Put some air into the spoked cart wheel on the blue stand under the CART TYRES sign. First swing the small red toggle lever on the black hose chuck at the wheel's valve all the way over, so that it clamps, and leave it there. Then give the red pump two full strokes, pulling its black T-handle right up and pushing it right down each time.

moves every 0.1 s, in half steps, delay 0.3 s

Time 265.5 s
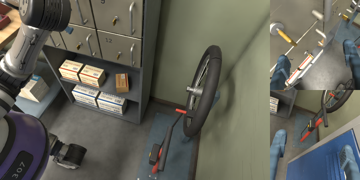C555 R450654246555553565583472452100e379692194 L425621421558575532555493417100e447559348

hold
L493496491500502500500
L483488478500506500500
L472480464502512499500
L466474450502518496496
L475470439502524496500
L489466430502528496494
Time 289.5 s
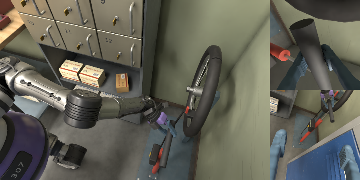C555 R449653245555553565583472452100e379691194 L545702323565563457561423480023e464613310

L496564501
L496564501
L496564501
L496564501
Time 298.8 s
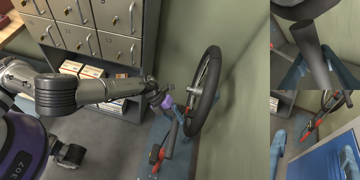C555 R449654245555553565583472452100e378692194 L545667323565563458561424479022e455590307

L497576502e517536502
L497576502e517536502
L497574502e517538502
L497574502e515534503
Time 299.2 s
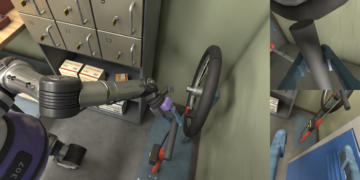C555 R449654245555553565583472452100e378692194 L545671323565563458561423479022e456592307

L497574502e515534503
L497574502e514534502
L497572502e514534502
L497572502e514534502
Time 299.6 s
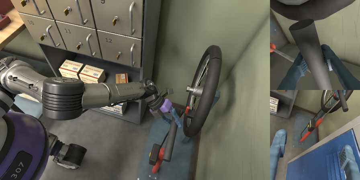C555 R449654245555553565583472452100e379692194 L545674323565563458561423479022e458594308

L497572502e514536502
L497572502e514536502
L497572502e512532503
L497572502
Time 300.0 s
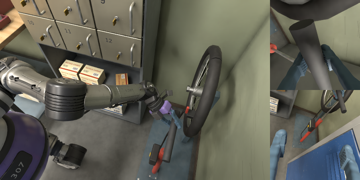C555 R449654245555553565583472452100e379691194 L545677323565563458561423479022e458596308

L497572502
L497570502
L497570502
L497570502
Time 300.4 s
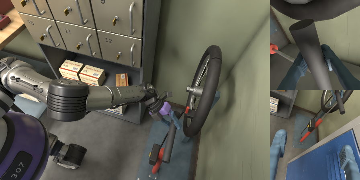C555 R449654245555553565583472452100e379692194 L545680323565563458561423479022e459598308

L497570502
L497570502
L497570502
L497570502
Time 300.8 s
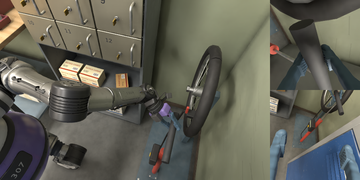C555 R449654245555553565583472452100e379692194 L545682323565563458561423479022e460599308

L497570502
L497568502
L497568502
L497568502
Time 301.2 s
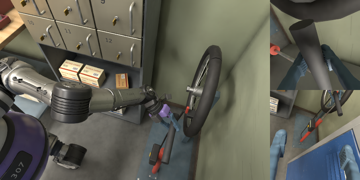C555 R449653245555553565583472452100e379692194 L545684323565563458561423479022e460601308

L497568502
L498568501
L498568501
L498568501
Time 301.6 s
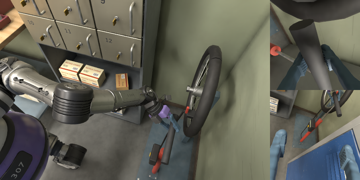C555 R449653245555553565583472452100e379692194 L545686323565563458561423479022e461602309

L498568501
L498568501
L497566502
L497566502
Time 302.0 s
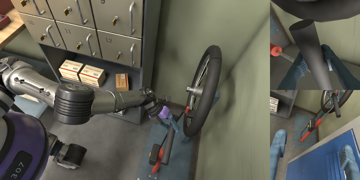C555 R449653245555553565583472452100e379692194 L545688323565563458561423479022e461603309

L497566502
hold
hold
hold
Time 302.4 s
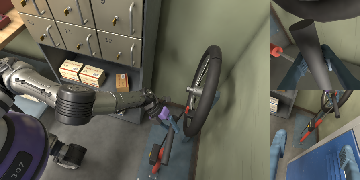C555 R449653245555553565583472452100e379692194 L545690323565563458561423479022e462604309

hold
hold
L498560501
L497564502
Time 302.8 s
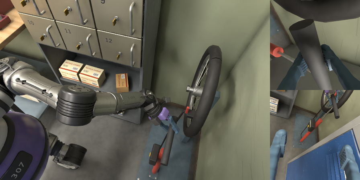C555 R449654245555553565583472452100e379692194 L545691323565563458561423479022e462605309

L498566501
L498566501
L498566501
L497566502
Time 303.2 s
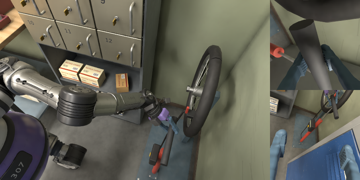C555 R449653245555553565583472452100e379692194 L545692323565563458561423479022e462606309

L497566502
L498566501
L498566501
L498566501
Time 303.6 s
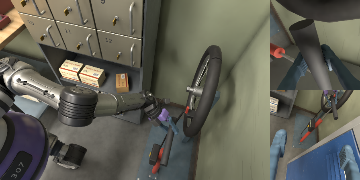C555 R449653245555553565583472452100e379692194 L545694323565563458561423479022e462607309

L498566501
L497566502
L498566501
L498566501
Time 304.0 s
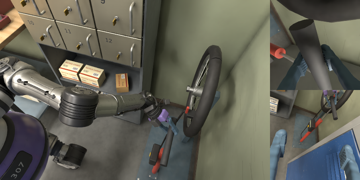C555 R449653245555553565583472452100e379692194 L545695323565563458561423479022e463608309

L498566501
L498566501
L498566501
L498566501
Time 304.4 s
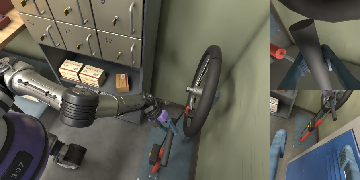C555 R449653245555553565583472452100e379692194 L545696323565563458561423479022e463609309

L498566501
hold
L498564501
L498564501
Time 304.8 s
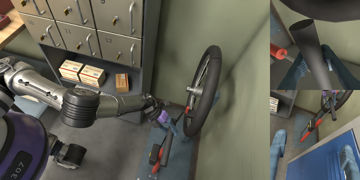C555 R449653245555553565583472452100e379692194 L545698323565563458561423479022e463610310

L498566501
L497566502
L497566502
L498566501
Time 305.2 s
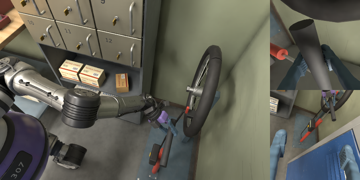C555 R449653245555553565583472452100e379692194 L545699323565563458561423479022e463611310

Re500498500 L498566501e507530509
hold
L498564501
L498564501
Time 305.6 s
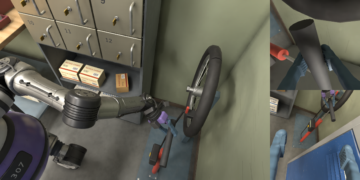C555 R449653245555553565583472452100e379692194 L545700323565563458561423479022e464612310

L498564501
L498564501
L498564501
L498564501
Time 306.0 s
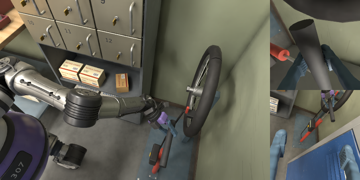C555 R449653245555553565583472452100e379691194 L545701323565563458561423479022e464612311

L498566501
L498566501
L498566501
hold
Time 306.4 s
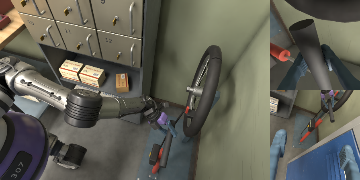C555 R449653245555553565583472452100e379691194 L545703323565563458561423479022e464613311

L498564501
L498564501
L498566501
L497566502
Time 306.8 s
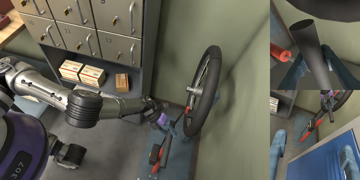C555 R449653245555553565583472452100e379691194 L545704323565563458561423479022e465614311

L498566501
hold
L498564501
L498564501
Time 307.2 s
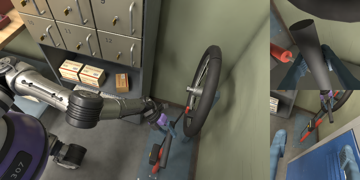C555 R449653245555553565583472452100e379691194 L545705323565563457561423479022e465615311

L498566501
hold
L497562502
hold
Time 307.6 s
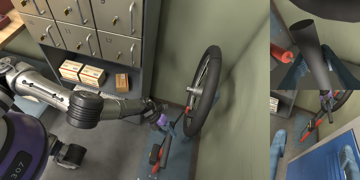C555 R449653245555553565583472452100e379691194 L545706323565563457561423479022e465616311

hold
hold
hold
L497560502
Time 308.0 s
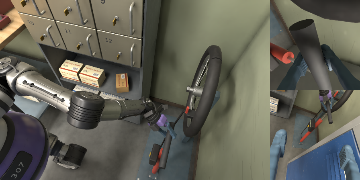C555 R449653245555553565583472452100e379691194 L545707323565563457561423479022e465617312

L497564502
L497566502
L497566502
L498566501
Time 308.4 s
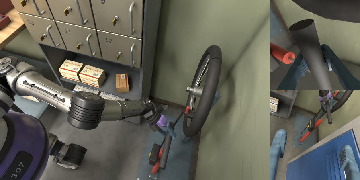C555 R449653245555553565583472452100e379691194 L545709323565563458561424479022e465618312

L498566501
L498566501
L498566501
L498566501
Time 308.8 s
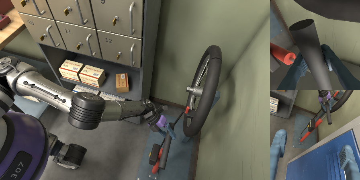C555 R449653245555553565583472452100e379691194 L545710323565563457561424479022e465619312

L498566501
L498566501
L497566502
L497566502
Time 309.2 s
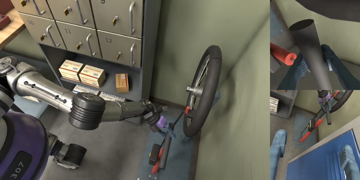C555 R449653245555553565583472452100e379691194 L545711323565563457561424479022e466620312

L497566502
L497566502e496544495
L498566501e494548492
L498566501e495540497
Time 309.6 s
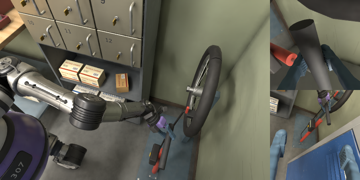C555 R449653245555553565583472452100e379691194 L545712323565563457561424479022e466621312

L498566501
L497566502
L497566502
L497566502
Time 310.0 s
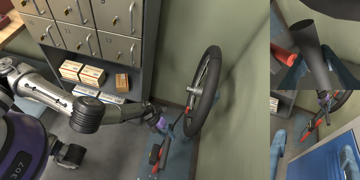C555 R449653245555553565583472452100e379691194 L545714323565563457561424479022e465624311

L498566501
L497566502
L497566502
L497566502
